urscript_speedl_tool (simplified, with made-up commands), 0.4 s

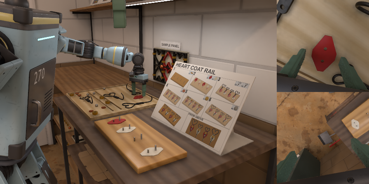R -36 -1 498, 0 100 0, -4 0 100, 110. L -4 421 1383, 0 100 -1, -76 0 65, 68. Base. Camera 457, 0 29 96, 100 2 0

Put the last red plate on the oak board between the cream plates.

right: speedl(in_tool([0.000, 0.000, 0.000, 0.00, 0.00, 0.00]), a=5)
right: rq_move(0)
left: speedl(in_tool([-0.002, 0.002, 0.001, -0.01, -0.01, -0.01]), a=5)
left: rq_move(97)
set_base([0.000, 0.000, 0.000])
